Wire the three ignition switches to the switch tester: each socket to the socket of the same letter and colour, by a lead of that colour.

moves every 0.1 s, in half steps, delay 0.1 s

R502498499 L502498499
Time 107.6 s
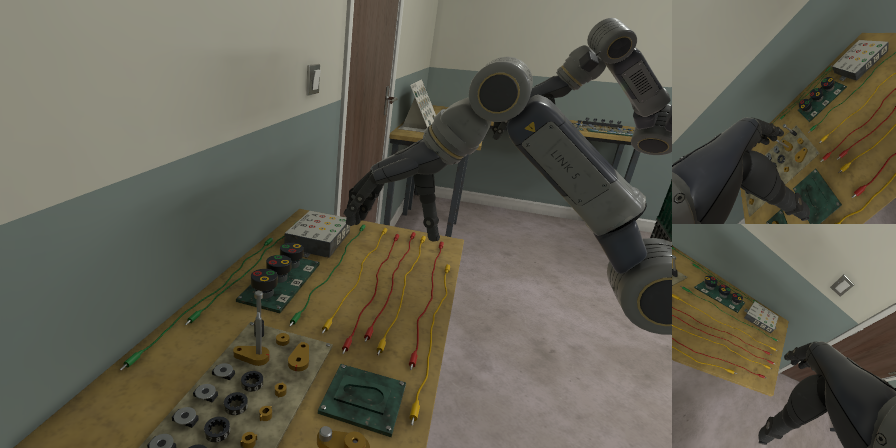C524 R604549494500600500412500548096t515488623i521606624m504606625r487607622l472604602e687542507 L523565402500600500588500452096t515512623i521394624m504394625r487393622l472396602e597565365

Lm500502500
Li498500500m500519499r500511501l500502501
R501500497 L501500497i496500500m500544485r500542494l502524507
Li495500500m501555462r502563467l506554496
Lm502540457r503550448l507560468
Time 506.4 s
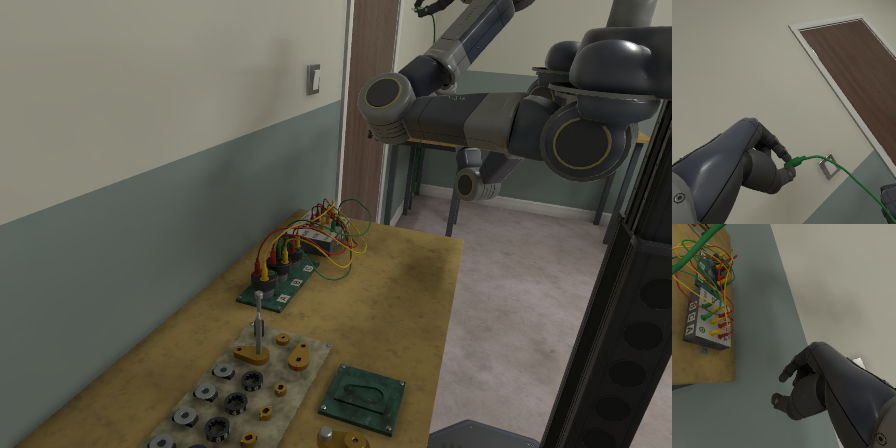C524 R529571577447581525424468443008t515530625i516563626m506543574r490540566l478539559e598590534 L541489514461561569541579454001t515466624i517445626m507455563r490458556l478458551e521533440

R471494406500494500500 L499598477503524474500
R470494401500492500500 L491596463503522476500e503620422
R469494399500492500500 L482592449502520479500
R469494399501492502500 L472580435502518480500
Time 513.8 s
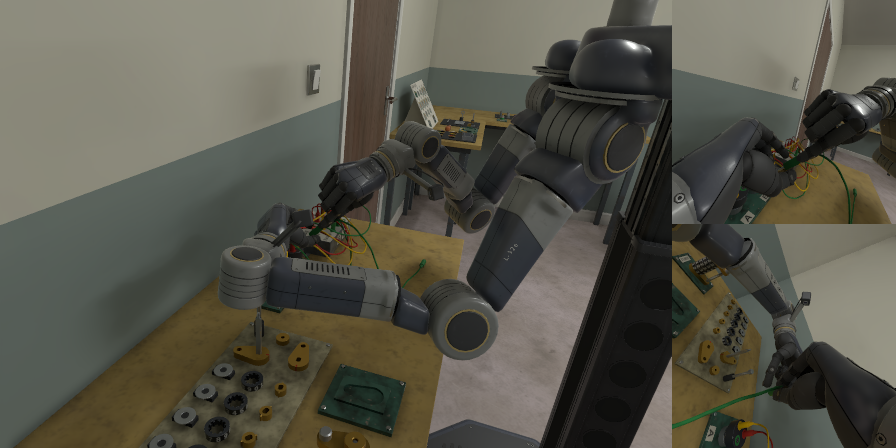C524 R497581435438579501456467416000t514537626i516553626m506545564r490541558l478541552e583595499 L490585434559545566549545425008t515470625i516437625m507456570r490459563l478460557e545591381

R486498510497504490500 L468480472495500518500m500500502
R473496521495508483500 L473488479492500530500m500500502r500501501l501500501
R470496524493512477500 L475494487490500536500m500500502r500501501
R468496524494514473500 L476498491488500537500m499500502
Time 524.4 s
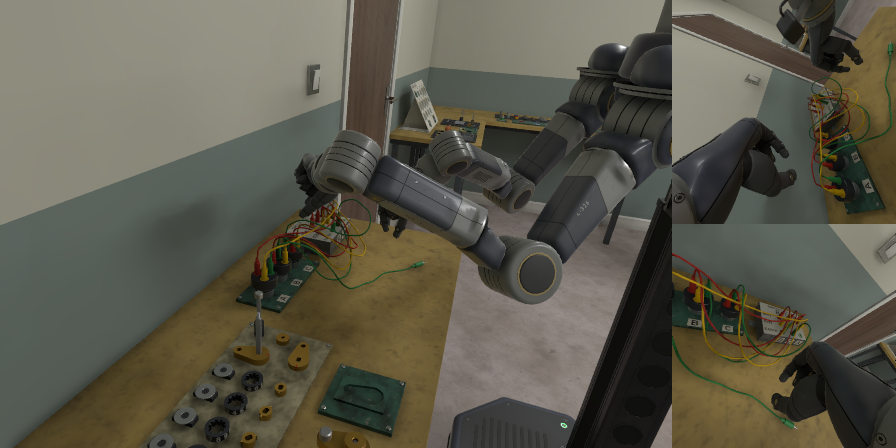C524 R537603483499600501441498580009t515530624i515564625m506544575r490540566l479539559e607583505 L491575442453580537482532407008t515470625i516436625m507457574r490460566l479461560e570578396

B470458499
B474465500
B480473500
B486481500
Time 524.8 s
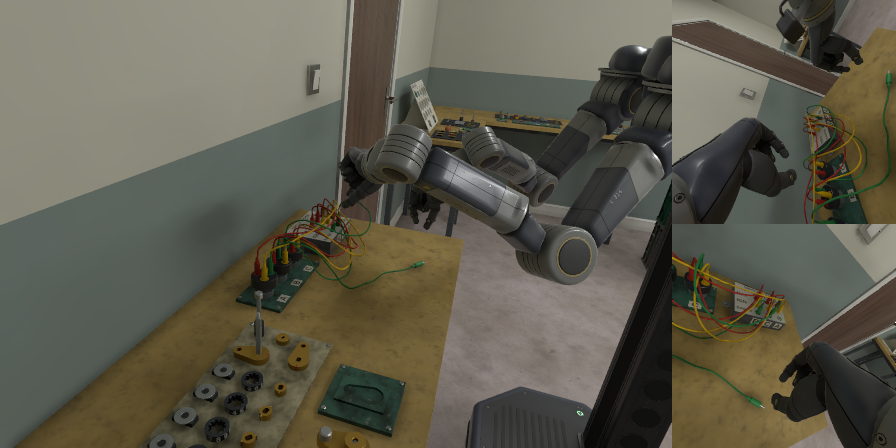C524 R557603496498600501441498580009t515530624i515564625m506544575r490540566l479539559e629583520 L511575456453580536482532407008t515470625i516436625m507457574r490460566l479461560e592577411

B493491500
hold
hold
R497526497 B500500500
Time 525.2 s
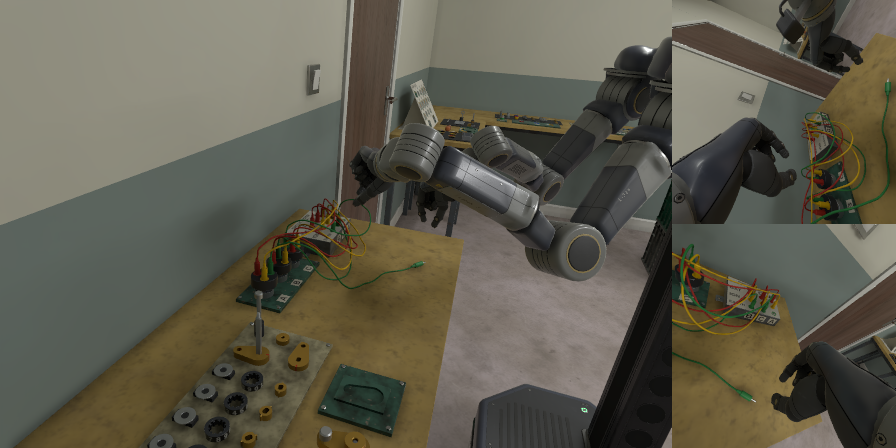C524 R559603498499600501441498580009t515530624i515564625m506544575r490540566l479539559e632583521 L513575457453580537482532407008t515470625i516436625m507457574r490460566l479461560e595577412

R499552496
R501574497500502500500
R498584494
R496580493
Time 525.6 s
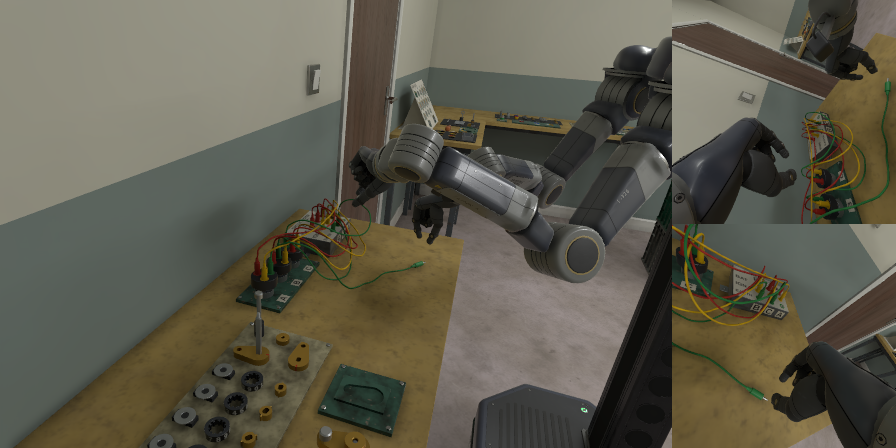C524 R558619496499600502441498581009t515530624i515564625m506544575r490540566l479539559e635585521 L513575457453580537482532407008t515470625i516436625m507457574r490460566l479461560e595577412

R497568497
R500548500
R503530501
R503514501
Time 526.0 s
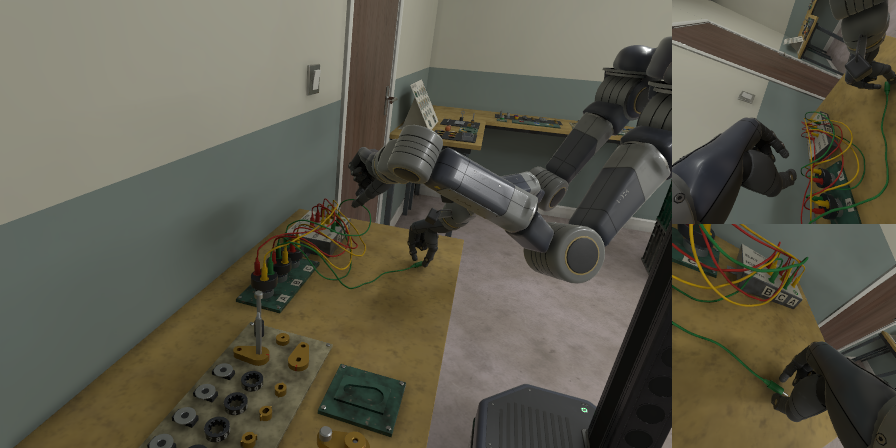C524 R557630496499600502441498581009t515530624i515564625m506544575r490540566l479539559e636586521 L513575457453580537482532407008t515470625i516436625m507457574r490460566l479461560e595577412

hold
hold
hold
Rt501504500i501496500
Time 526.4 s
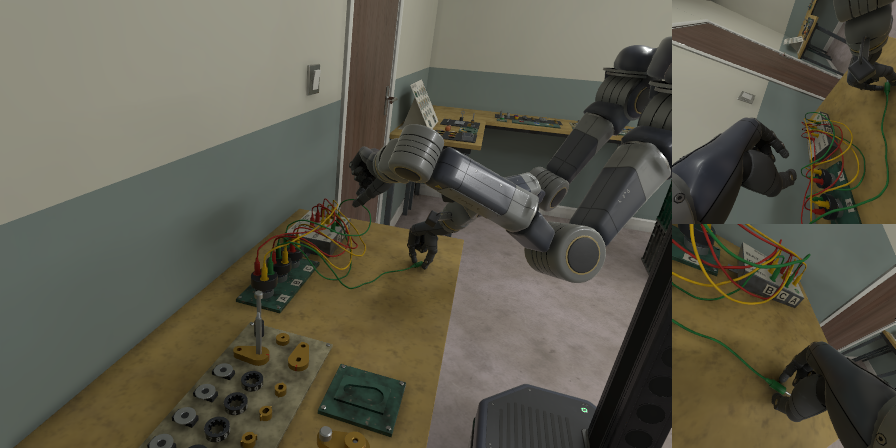C524 R557630495499600501441498581008t514530624i515564625m506544575r490540566l479539559e636586521 L513575457453580537482532407008t515470625i516436625m507457574r490460566l479461560e595577412

Rt501504500
Rt501505500i501496500
Rt501505500i500496500
Rt501505500i500496500
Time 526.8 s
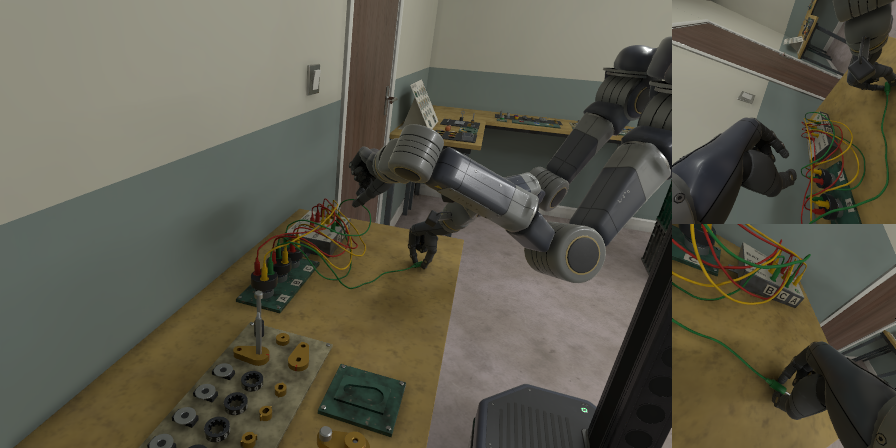C524 R557630495499600501441498581003t515533625i516559625m506543574r490540566l479539559e636586521 L513575457453580537482532407008t515470625i516436625m507457574r490460566l479461560e595577412

Rt500505500i500496500
Rt500503499i500498499
Rt501507498i501494498m500500498r500500499l500500499
Rt502512496i502490496m500500497r500500497l501500497
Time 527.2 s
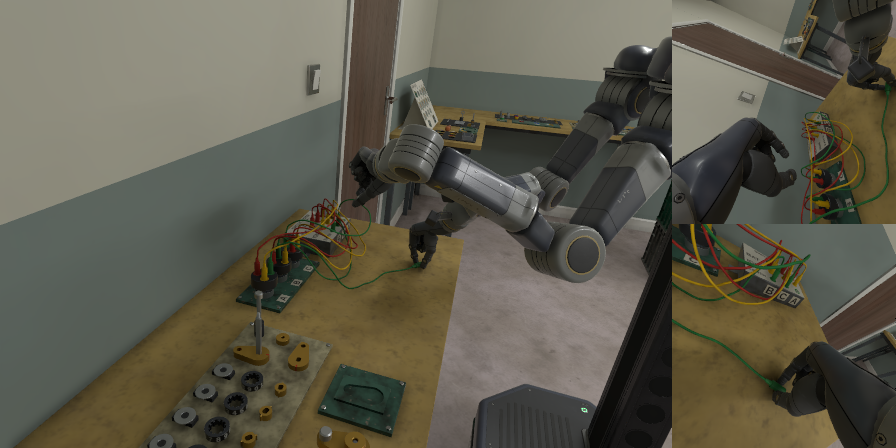C524 R557630495499600501441498581001t515534625i516557625m506544574r490540566l478539559e636586521 L513575457453580537482532407008t515470625i516436625m507457574r490460566l479461560e595577412

Rt502513496m500500497
Ri501490497m500500497r500500497l501501497
Rm500500497r500500497
R503490501t501512496m500500497r500500497l500500498 L503498503
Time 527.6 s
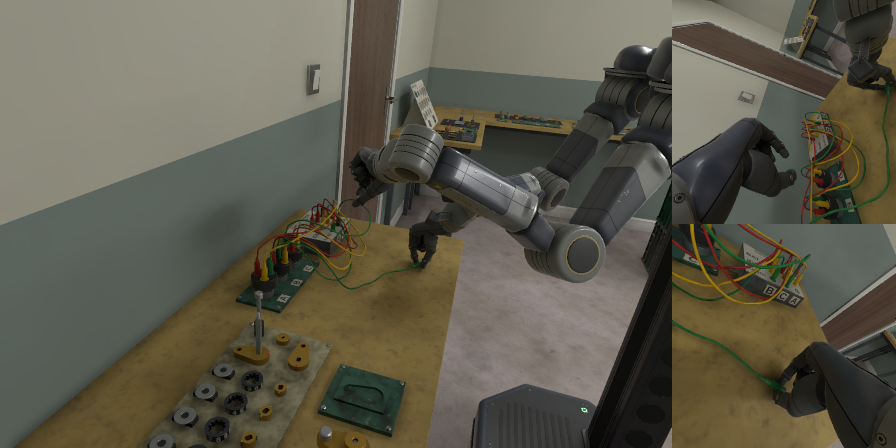C524 R557630495499600501441498581000t515535624i516556625m506544571r490540562l479540556e636586521 L513575457453580537482532407008t515470625i516436625m507457574r490460566l479461560e595577412

R502470499i502490496m500500497r500500497l500500498 L503496510
R499448498499496503500 L503494516
R500438500494492506500i502489496m500500497r500501497l500501498 L503494518
R501440504488484510500 L504492520
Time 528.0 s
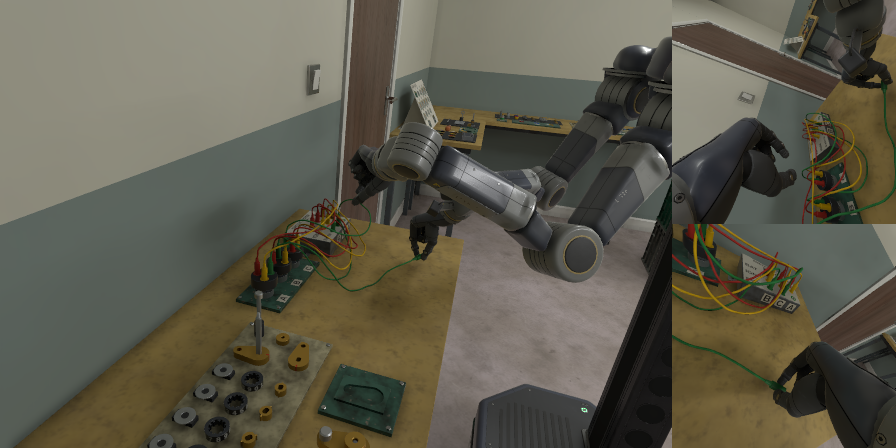C524 R556623495498600500440498580000t514536624i516557625m506544567r490540559l479540553e636586521 L513575459453580537482532407008t515470625i516436625m507457574r490460566l479461560e595577413

R500450506485478511500m500500497l500501498 L503492524
R495458506483474514500m500500497r499501498 L502492527
R494462506484474515500 L503490529
R494464506482474516500 L504490532
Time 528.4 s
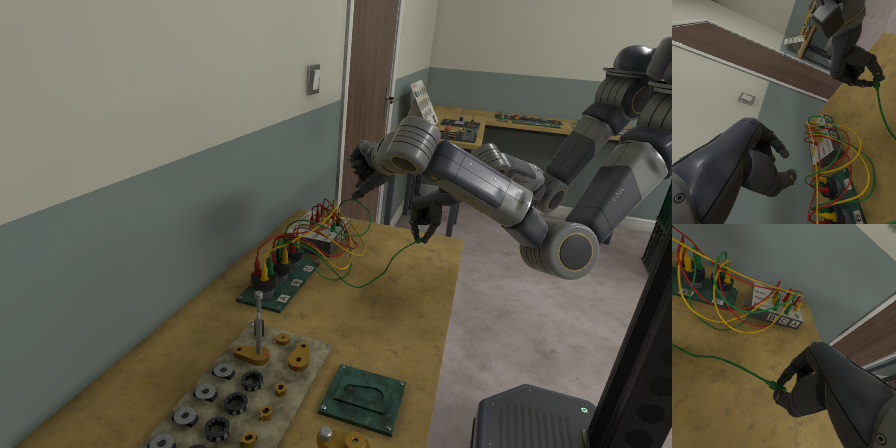C524 R555612495489599487427501568000t514536624i516557625m506544564r490542557l478541551e639590526 L513573464453580537482532407008t515470625i516436625m507457574r490460566l479461560e594577415

R494466506481474514500 L502490535
R490470507481474514500 L502490535
R487472506482472516500 L503488537
R487472506482472516500 L503488537
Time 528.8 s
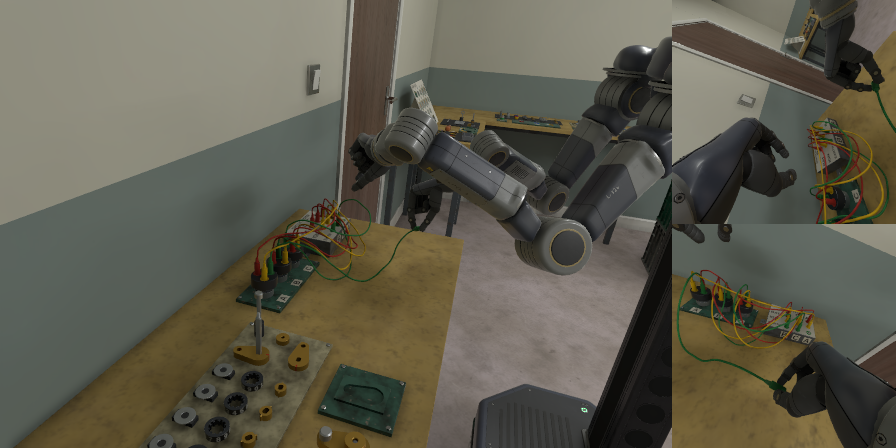C524 R552605496483594471415500552000t514536624i516557625m506544563r490542556l478541551e644594532 L513572472453580537482532407008t515470625i516436625m507457574r490460566l479461560e592577417

R485472507482474516500 L504488539
R483476507482474516500 L503490537
R481478508481474514500 L506492538
R481478508481474514500 L506494538
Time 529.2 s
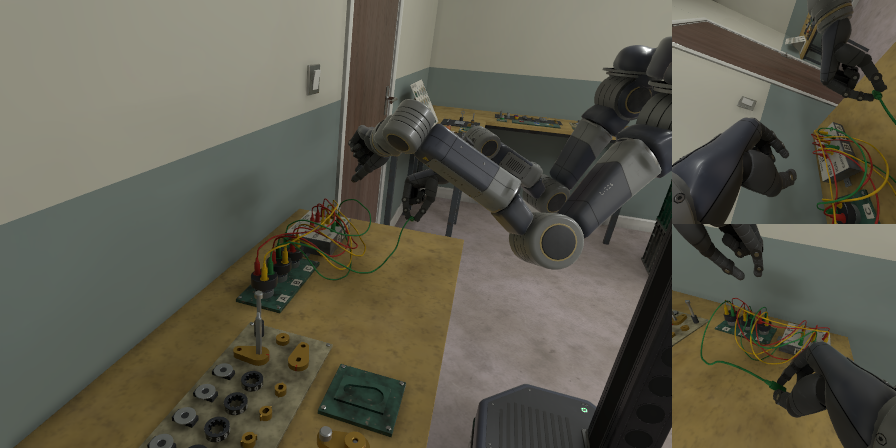C524 R548599496480587455406495533000t514536624i516557625m506544563r490542556l478541551e647596536 L513570480453580537482532407008t515470625i516436625m507457574r490460566l479461560e591576420

R480480508482474516500 L506494538
R478482509482474516500 L507494537
R477482507482474516500 L509498537
R477484507481474514500 L510502532500498500500
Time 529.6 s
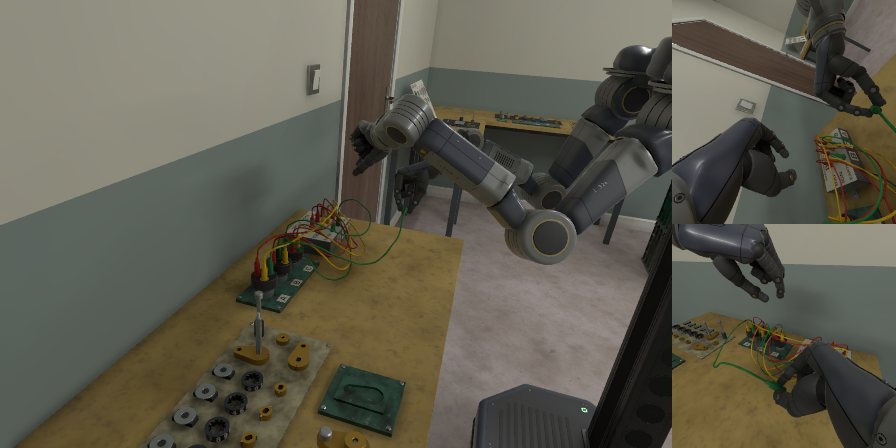C524 R543595497481577440402488515000t514536624i516557625m506544563r490542556l478541551e647595540 L514569488453580537482532407008t515470625i516436625m507457574r490460566l479461560e589576423

R475484508481472514500 L511504530
R473484508482472516500t503512496m500501500r500501499l500501500 L511508528e501504504
R471486509482474516500 L513512523
R469488508482474516500 L515512514
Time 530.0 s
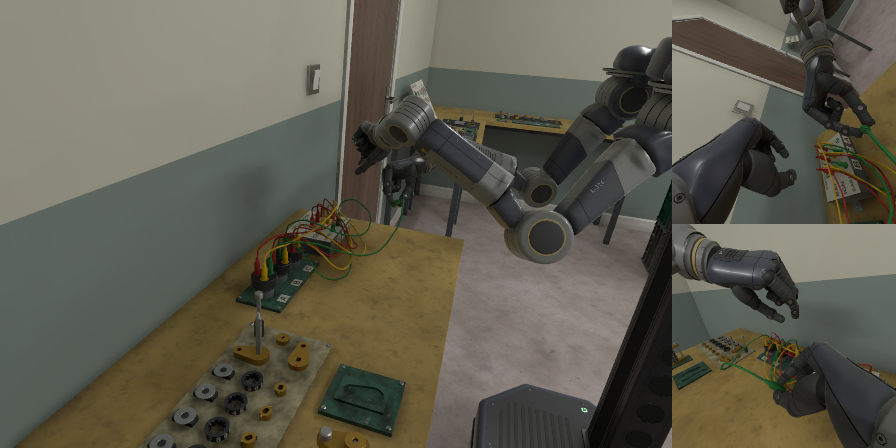C524 R536591499488565425403476495000t515536624i516557625m506545563r490542556l478542551e640592544 L516571495453580536483532407008t515470625i516436625m507457574r490460566l479461560e590578425

R469486508482474516500 L516514510
R467486508481474514500 L512516505
R463486509482474516500 L511514503
R466488506484476515500 L511512501
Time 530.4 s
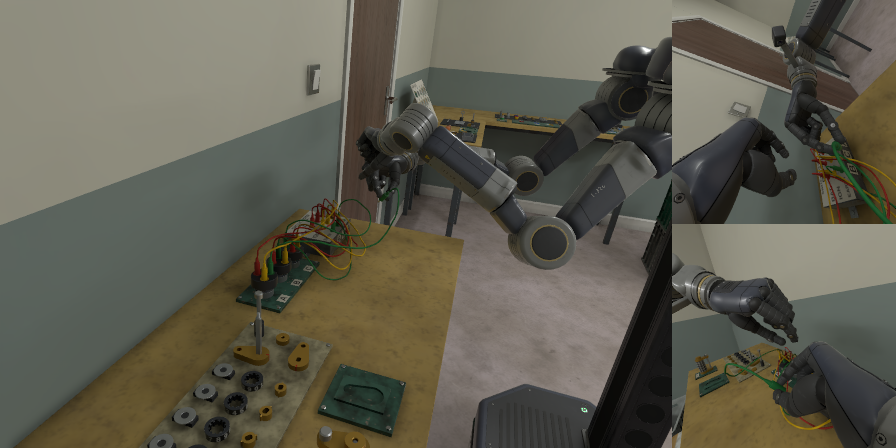C524 R528588500497553415409463480000t515536624i516557625m506545563r490543556l478542551e628582546 L518574497453580536483532407008t515470625i516436625m507457574r490460566l479461560e593581426

R472490504487480512500 L508508500
R476490505490484509500 L506506500
R486492502494490506500
R498496501 L504500501
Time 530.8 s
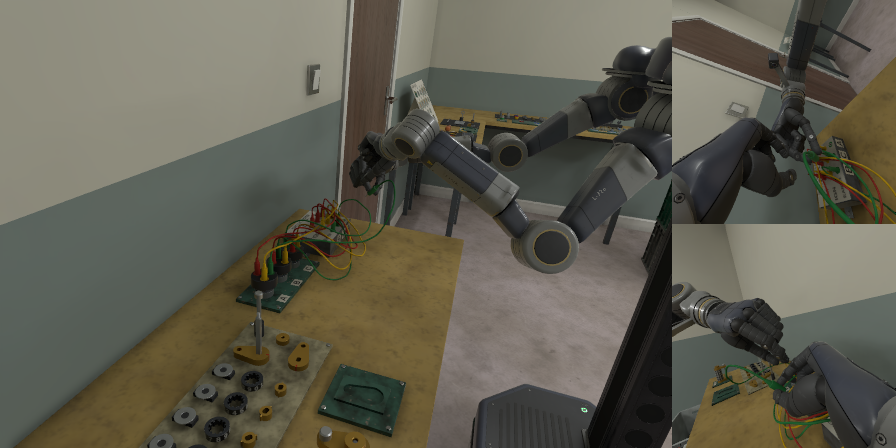C524 R522586501504546411415455473000t515536624i516557625m506545563r490543556l478542551e618570546 L519576496453580536483532407008t515470625i516436625m507457574r490460566l479461560e594582426

hold
R506498500500500500500
hold
R504498501
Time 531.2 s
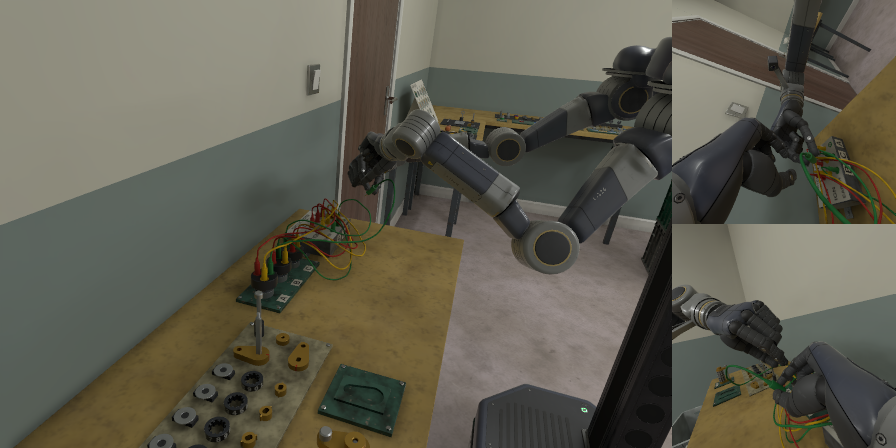C524 R522586501505545411415455472000t515536624i516557625m506545563r490543556l478542551e616566546 L519576496453580536483532407008t515470625i516436625m507457574r490460566l479461560e594582426

hold
L511506501503500503500
L525518499506502506500
L533524498506502506500
L532520501
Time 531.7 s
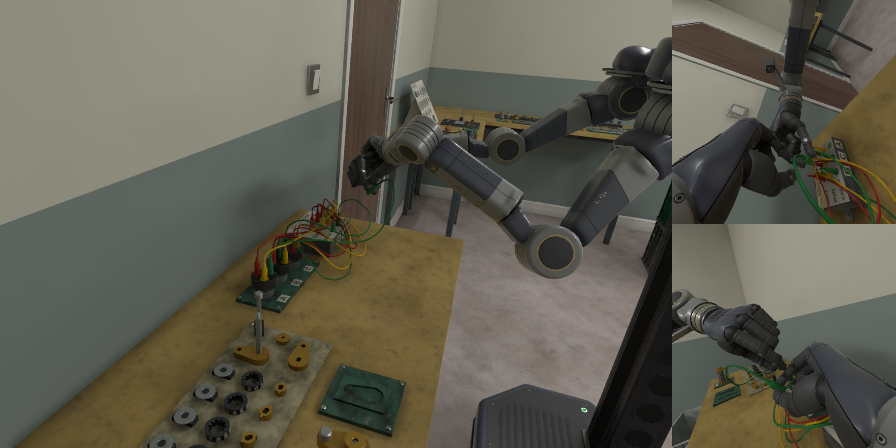C524 R522586501505546411415455472000t515536624i516557625m506545563r490543556l478542551e616566546 L522579496451578539481534408008t515470625i516436625m507457574r490460566l479461560e600587426

L523512501501500502500
L511504501
hold
hold
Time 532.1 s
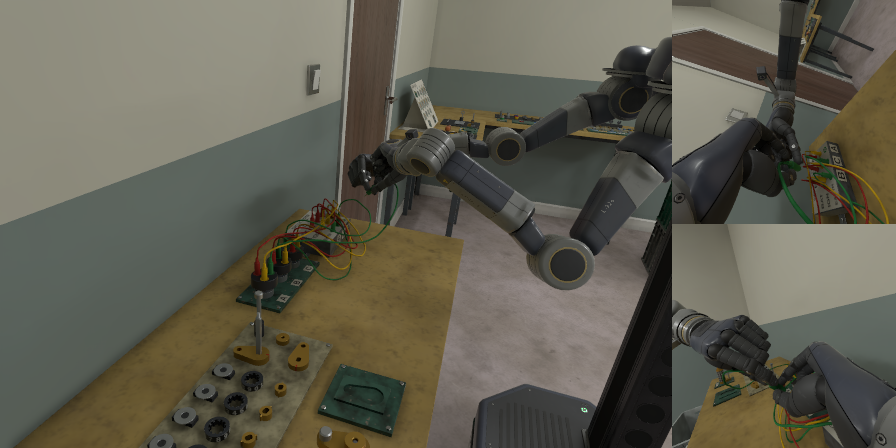C524 R522586501505546411415455472000t515536624i516557625m506545563r490543556l478542551e616566546 L525581496450577540481535408008t515470625i516436625m507457574r490460566l479461560e603589426

R504498501
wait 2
Lt501494500i500504500
hold
Lt500494500i500504500
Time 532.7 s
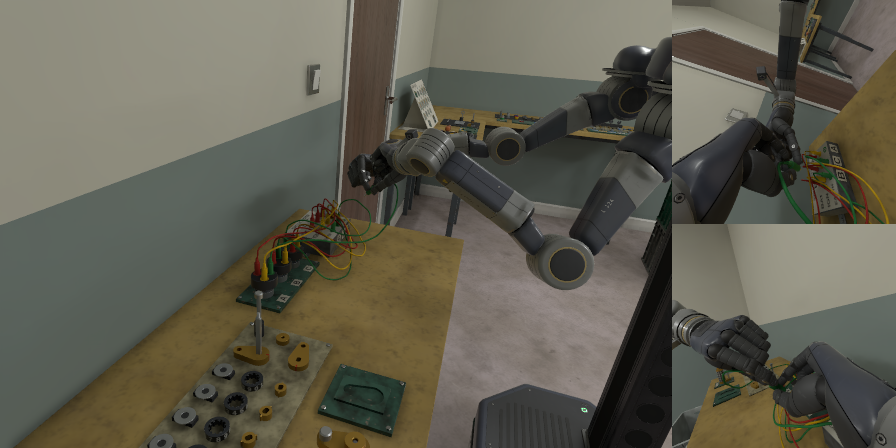C524 R522586501505546411415455472000t515536624i516557625m506545563r490543556l478542551e616565546 L525581496450577540481535408005t515467625i516438625m507457574r490460566l479461560e603589426

Lt500495500i500504500
Lt500495500i501504501
Lt500500499i501504500
Li501506500
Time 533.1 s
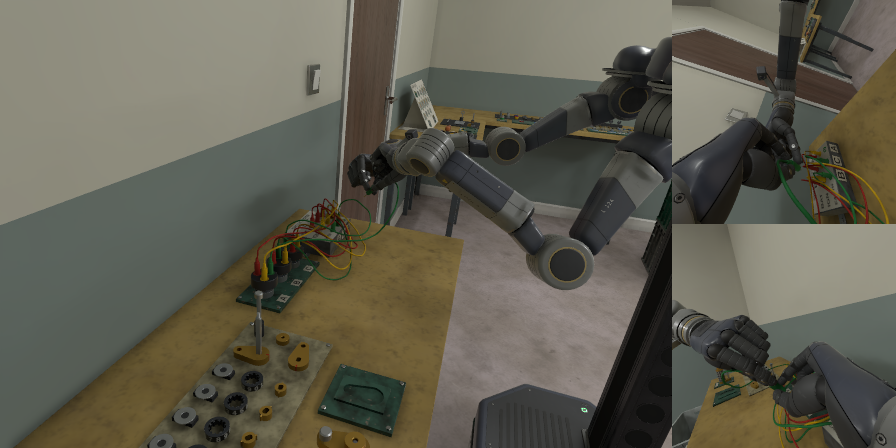C524 R522586501505546411415455472000t515536624i516557625m506545563r490543556l478542551e616565546 L525581496450577540481535408000t515462625i516442626m507457574r490460566l479461560e603589426

Lt500493498i500505498l500500499
Lt501488498i501508497m500500497r500500497l501500497
Rt502511497
Lt501490497m500500497r500500497l501499497
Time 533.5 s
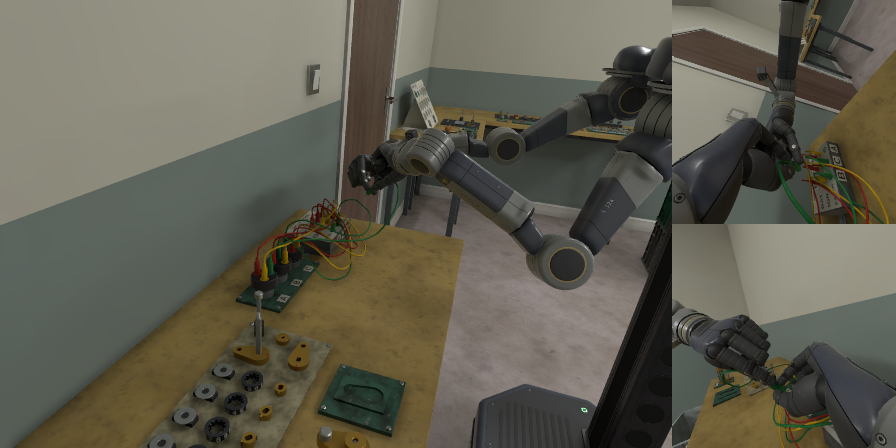C524 R522586501505546411415455472000t515536624i516557625m506545563r490543556l478542551e616565546 L525581496450577540481535408000t515462625i516445626m507456573r490460565l479461559e603589426

Lt501490497m500500497r500500497l501500497
Lm500500497l500500498
Li501509497m500500497r500500497l500500498
hold
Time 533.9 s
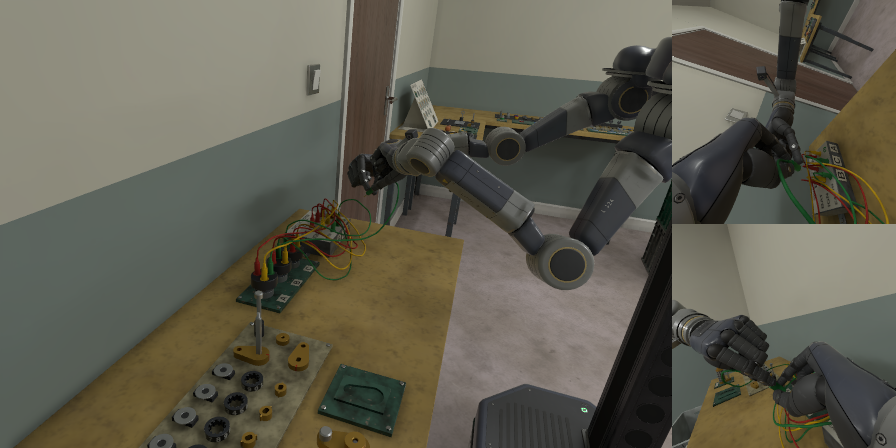C524 R522586501505546411415455472000t515536624i516556625m506545563r490543556l478542551e616565546 L525581496450577540481535408000t515461625i516444626m507456569r490460561l479461555e603589426

Lm500500497r500499498l500499498
Rt502509497i501492497 Lt501493498i501506498m500499498l500499499
Rt500503499i500497499 Lr499498500l500499500
Rt500499500i500501500 Lm500500501l500500501
Rt500498500i500502500 Lr500499501
Rt501497500i500503500
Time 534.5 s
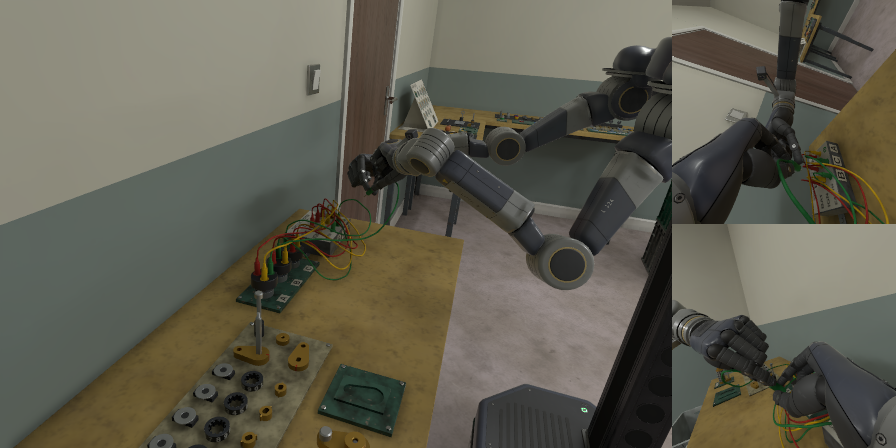C524 R522586501505546411415455472002t514534625i516557625m506545563r490543556l478542551e616565546 L525581496450577540481535408000t515461625i516444626m507455566r490458559l478459553e603589426

Rt501496500i500504500
hold
Ri499503500m500498503r500500503l501498502
R504496505m500498505r500499503l500499503
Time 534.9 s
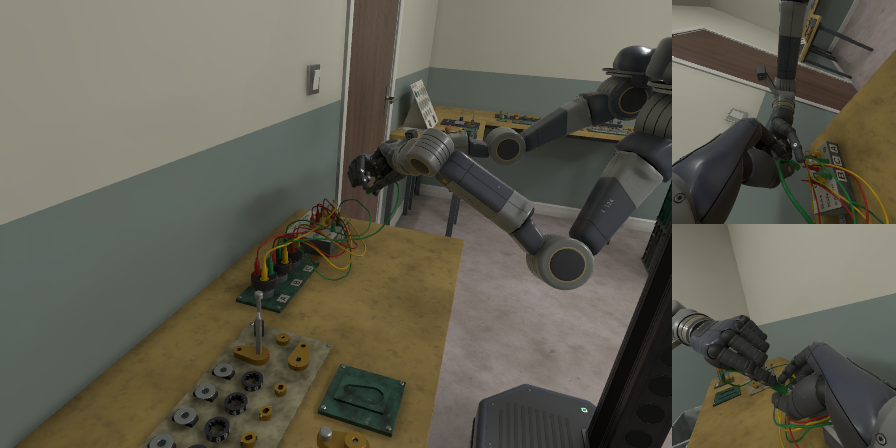C524 R522586501505546411415455472008t515530625i516561625m506545563r490543556l478542551e616565546 L525581496450577540481535408000t515461625i516443626m507456567r490458559l478460554e603589426

R503486529m500499508r500498507l501498505
R501476552503500501500r500499504l500499503 L501498504500498500500
R502478566509500508500m500501504 L495500518500494494500
R502482568517500514500m500500502r500500502l500500502 L490502535498488488500
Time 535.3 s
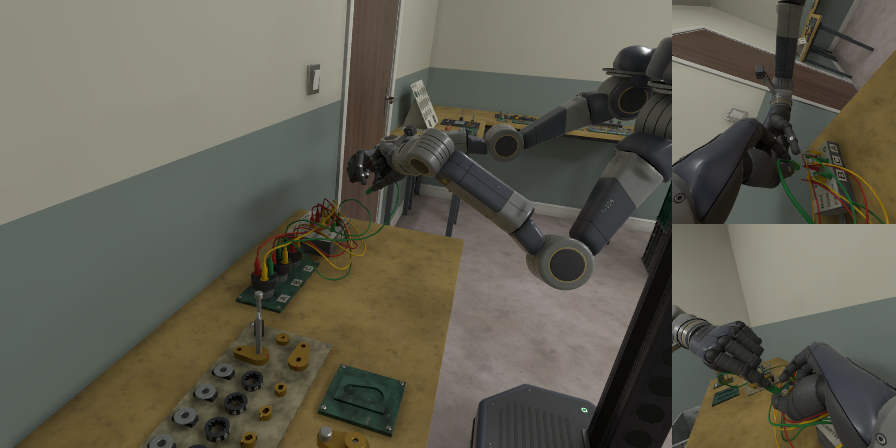C524 R521583508504547412416454471008t515530625i515563625m507543571r490541562l478540556e615562551 L525581497450577539482535408000t515461625i516443626m507456567r490458559l478460554e602589426

R503492562524500516500t500501500m500500502 L485502545495482483500
R503498556529500518500m500500502r500500502 L481500548496478480500
R503504549530500522500r500500502l500500502 L483502545495476478500
R503506543530500522500r500500502 L484502543495476478500
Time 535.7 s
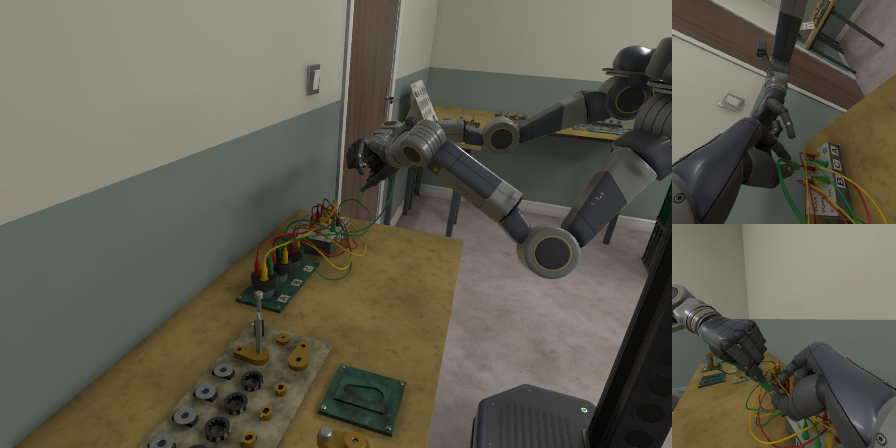C524 R520582521498561421421450464008t515530625i515563625m507543573r490541564l478540558e615560555 L522582505456584532497534406000t515461625i516443626m507456567r490458559l478460554e597586430

R504508541529500520500l501500501 L483500541496476480500m500500501
R504508539529500520500l501499501 L483500541496478480500i501507498
R504508539527500521500 L485502540496478480500
R504506539527500521500e509504522 L485502538495476478500t500492498i501508498m500500499
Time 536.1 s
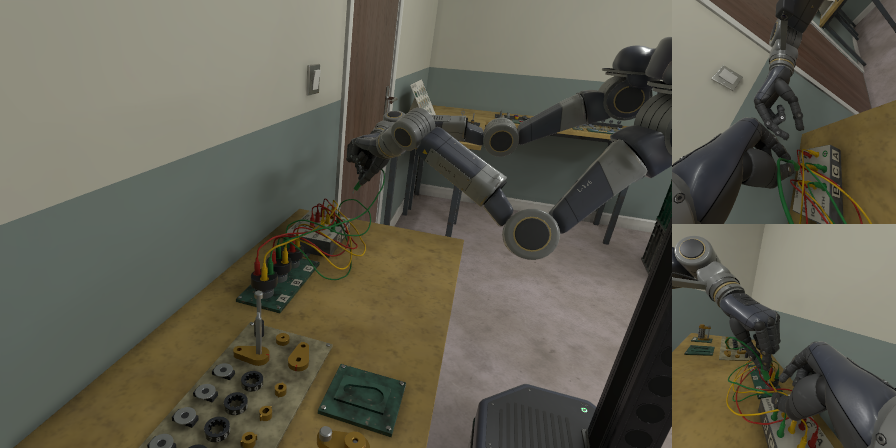C524 R520585531487576436430448452007t515531625i515563625m507543574r490541566l479539559e617562559 L518583514466591521519529406000t515461625i516443626m507456568r490458559l478460554e591580436

R503508537530500522500 L485502538497476478500
R503508537530500522500 L485502538498478480500
R503508537529500520500 L485506538496478480500t501491497i501509497m500500499r500500499
R502508539529500520500 L483508539495476478500l500499499
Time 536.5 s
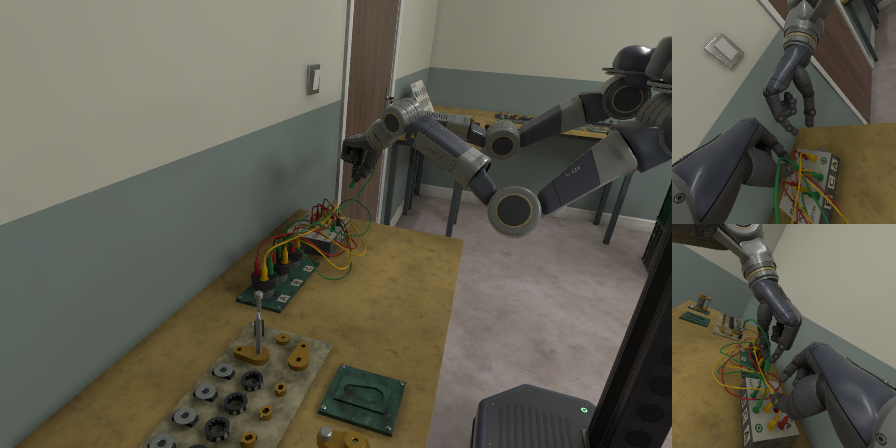C524 R519588540474585454438449440007t515531625i515563625m507543574r490541566l479539560e620566563 L514585523479597514540521411000t514460625i516443626m507456567r490458559l478460554e585573444

R502508539529500520500 L485514538495476478500
R502510539529500520500 L484520536496478480500t501490497i502510497m500500499
R502510539527500521500 L485528534496478480500r500500499
R502512541527500521500 L486536529496478480500m500500499
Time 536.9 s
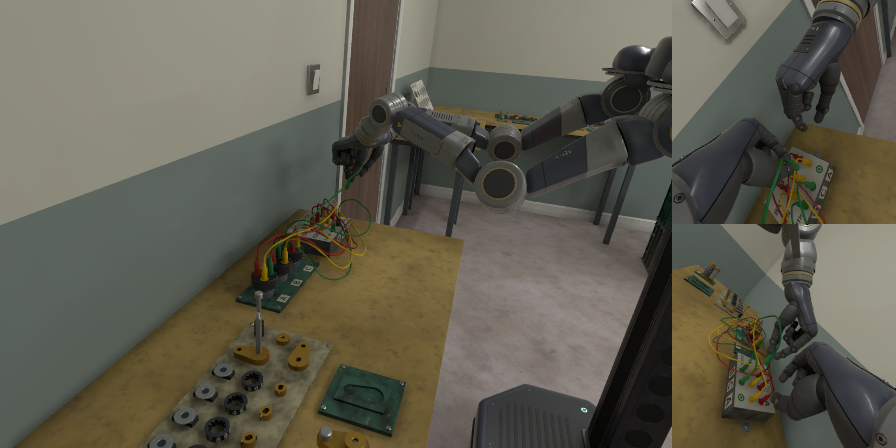C524 R518590551458588477447455428007t515531625i515563625m507543574r490541566l479539560e625570566 L510589532495600507560508420000t514460625i516443626m507456566r490458559l478459553e581562457

R503514543530498522500 L492546521498484486500
R502512546529500520500 L495552512498490492500
R501512544524500518500 L499548504499494496500
R499510538519500515500 L502536499
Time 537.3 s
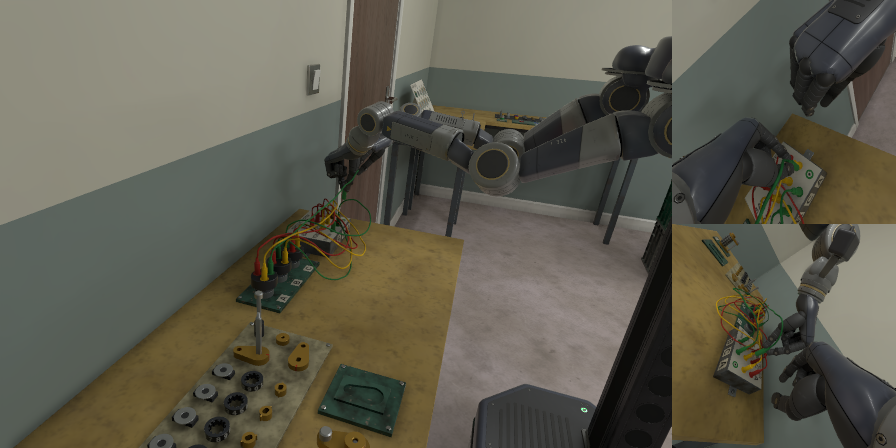C524 R517593562445583495453464419007t515531625i515563625m507543574r490541566l479539560e628573568 L508600536505600505569500427000t514460625i516443626m507456565r490458558l478459553e581559464

R500506521511500509500 L504520499
hold
hold
L503498497
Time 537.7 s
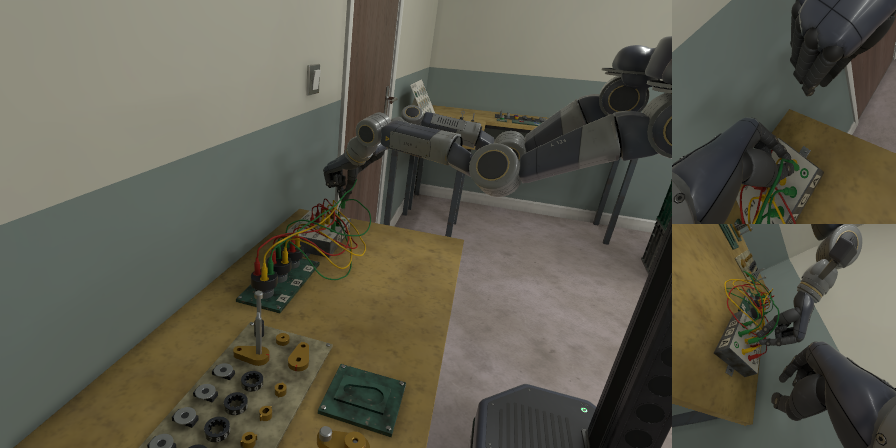C524 R517595567440580501455468417007t515531625i515563625m507543574r490541566l479539560e629573569 L508604536505600505569500428000t514460625i516443626m507456565r490458558l478459553e582560464

hold
hold
R503498497 L503498497
R503498495
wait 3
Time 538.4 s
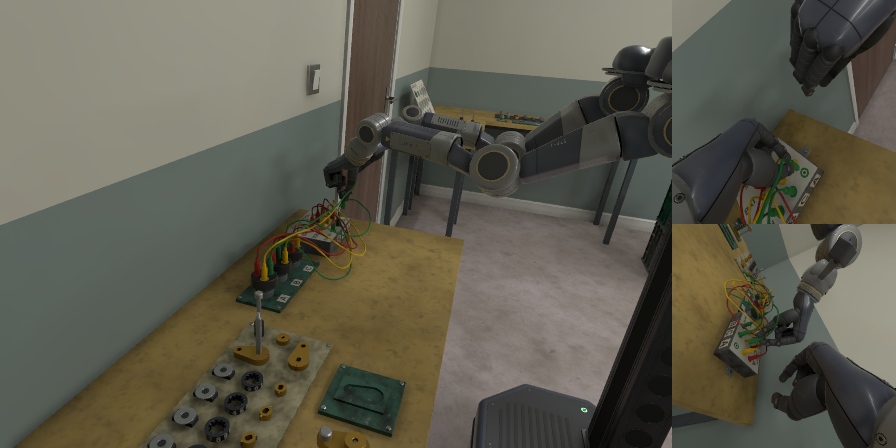C524 R517595566440580501455467417007t515531625i515563625m507543574r490541566l479539560e629574569 L508604536505600505569500428000t514460625i516443626m507456565r490458558l478459553e582560464

L505504496502500499500
L505512494504500499500
L504514492504500499500
L505514494504500499500
L503512497
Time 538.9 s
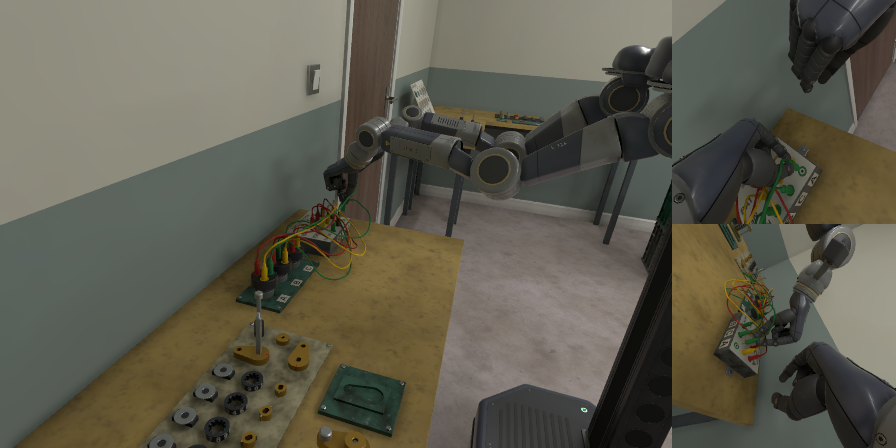C524 R517595566440580501455467417007t515531625i515563625m507543574r490541566l479539560e629574569 L508606536506600507569501428000t514460625i516443626m507456565r490458558l478459553e582562463

L501510497
L504508499
L504508499
L503508497
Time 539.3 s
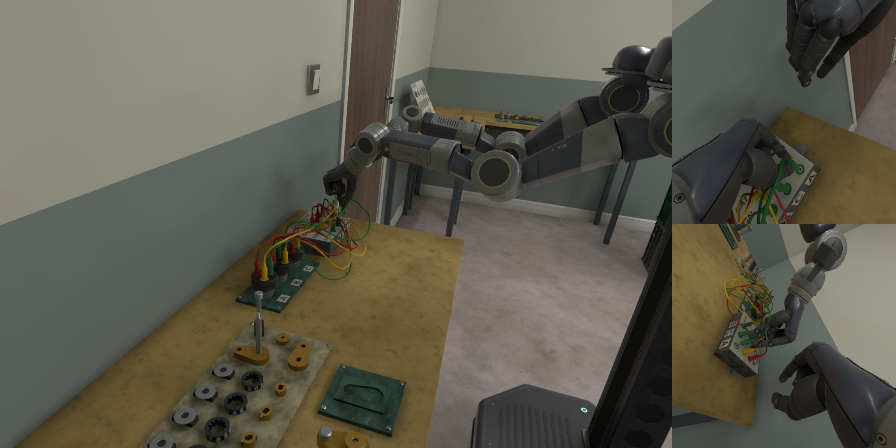C524 R517595566440580501455467417007t515531625i515563625m507543574r490541566l479539560e629574569 L508609535506599508569501428000t514460625i516443626m507456565r490458558l478459553e583563463

L503508497
L505506496
hold
L503504497
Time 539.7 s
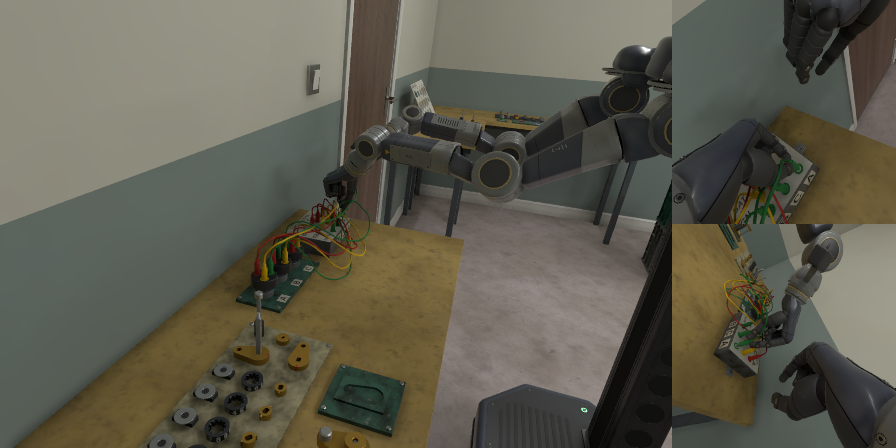C524 R517594566440580501455467417007t515531625i515563625m507543574r490541566l479539560e629574569 L508611535506599508569502428000t514460625i516443626m507456565r490458558l478459553e583564463

hold
hold
L506516494
L508528491
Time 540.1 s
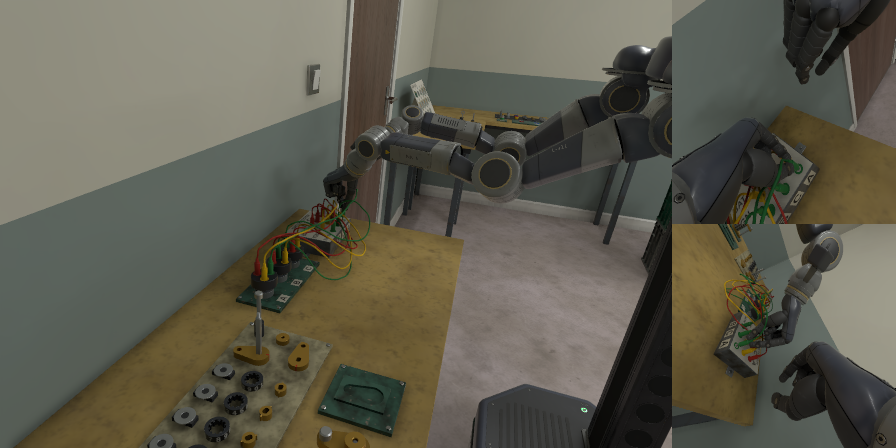C524 R517595566440580501455467417007t515531625i515563625m507543574r490541566l479539560e629574569 L508611536506599508569502428000t514460625i516443626m507456565r490458558l478459553e583564463

L507534489
L507536489
L509542489
L508548487
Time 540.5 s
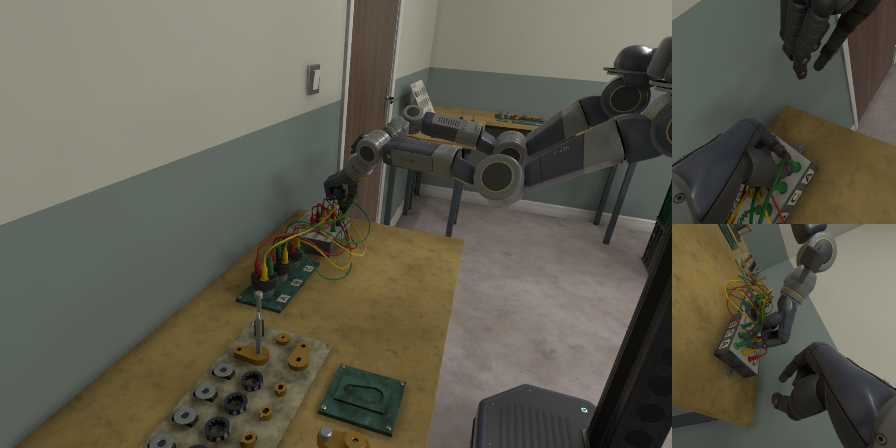C524 R517594566440580501455467417007t515531625i515563625m507543574r490541566l479539560e629573569 L509613535504599510569504428000t514459625i516443627m507456565r490458558l478459553e584565462

L509542489
L511540488
L510530493
L507518496
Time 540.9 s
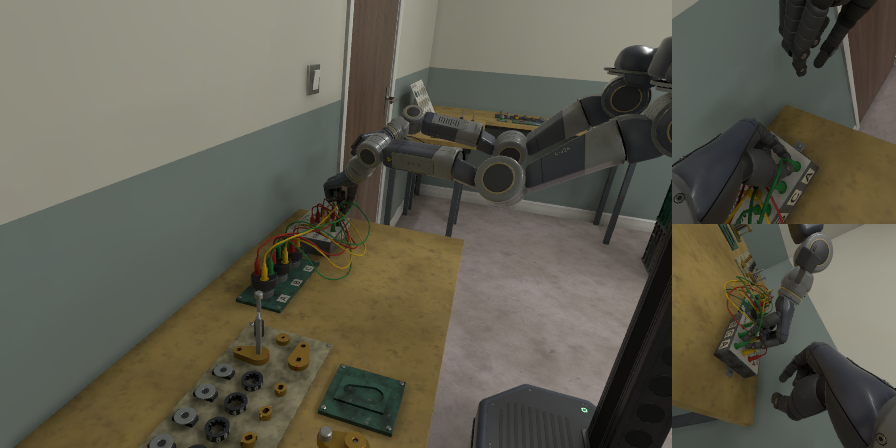C524 R517594566440580501455467417007t515531625i515563625m507543574r490541566l479539560e629573569 L508614535504599511569505428000t514459625i516442627m507456565r490458558l478459553e584566462

L504506499
L504496501
L504496501
hold
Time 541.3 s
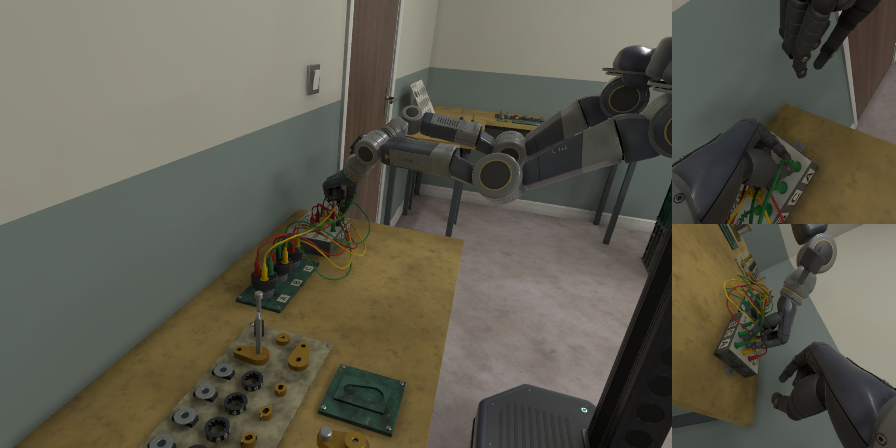C524 R517595566440580501455467417007t515531625i515563625m507543574r490541566l479539560e629573569 L508613535506599508569502428000t514459625i516443627m507456565r490458558l478459553e583564463

hold
hold
hold
Rt500496500i500504500 Lr499499499l500500499
Rt500493500i500507500 Lt501497499i500505498m500500502r500500501l501501501
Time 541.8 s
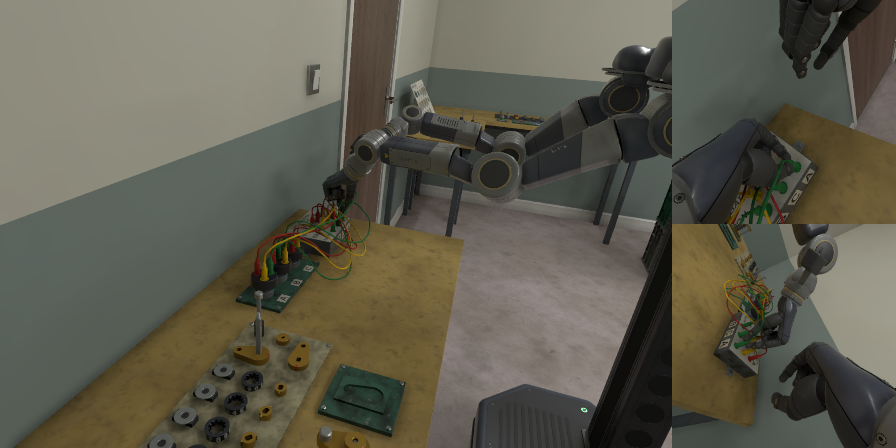C524 R517595566440580501455468417009t515530625i515564625m507543574r490541566l479539560e629574569 L508613535506599508569502428000t514460625i516443627m507456565r490458558l478459553e583564463

Lt501508500i499495499m500500504r500502503l500500502
Lt501515500i499488499m500502506r500502506l501502505
Lt501516499i499487499m500503505r500501504l500501504
Lt501514499m499501505l500500503
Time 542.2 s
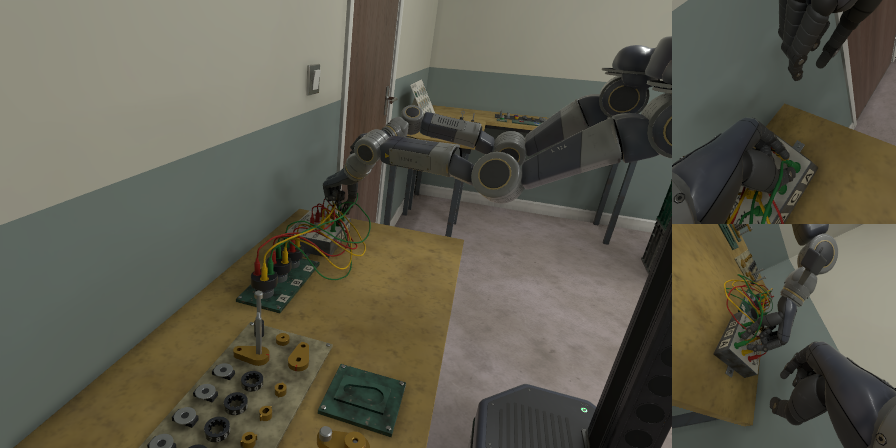C524 R517595566440580501455467417018t515524625i515570625m507543574r490541566l479539560e629574569 L508613536506599508569501428012t515472625i515433625m507458571r490460563l479461557e583564463

L503496497t501509499i500497500r500500502l500500502
Lr500500502
R504496499 L501494496m500499501r500500502
R511490496502502499500 L491474486t500501500m500499501r500500502l501500501
